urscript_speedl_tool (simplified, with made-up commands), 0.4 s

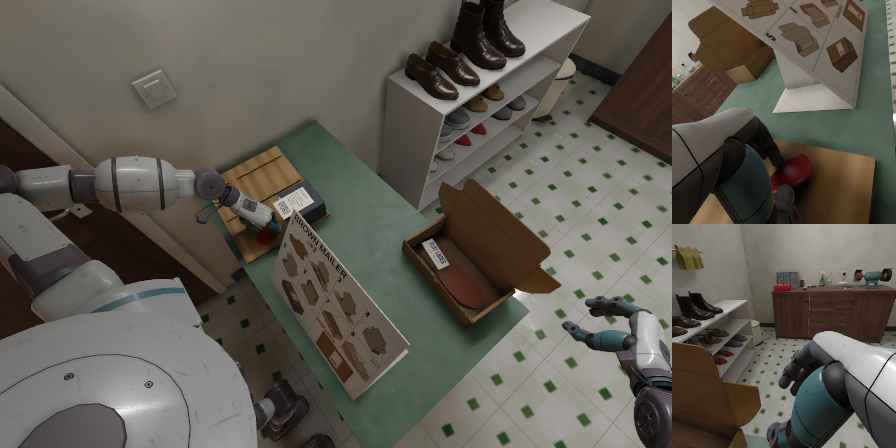R 468 706 167, -25 82 52, 84 -8 53, 50, tips 21 23 153, 30 93 154, 6 93 154. L -303 910 515, 0 100 1, -98 0 18, 16, tips 25 -33 133, 26 -82 135, 8 -56 81. Base. Camera 1735, -6 86 51, 100 7 0

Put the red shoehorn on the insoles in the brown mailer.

right: speedl(in_tool([0.000, 0.000, 0.000, 0.00, 0.00, 0.00]), a=5)
right: rq_move(149)
right: set_thumb([0.000, 0.000, 0.000])
right: set_index([0.000, 0.000, 0.000])
right: set_middle([0.000, 0.000, 0.000])
left: speedl(in_tool([0.007, 0.001, -0.021, 0.01, 0.02, 0.00]), a=5)
left: rq_move(254)
left: set_thumb([0.000, 0.000, 0.000])
left: set_index([0.000, 0.000, 0.000])
left: set_middle([0.000, 0.000, 0.000])
set_base([0.000, 0.000, 0.000])
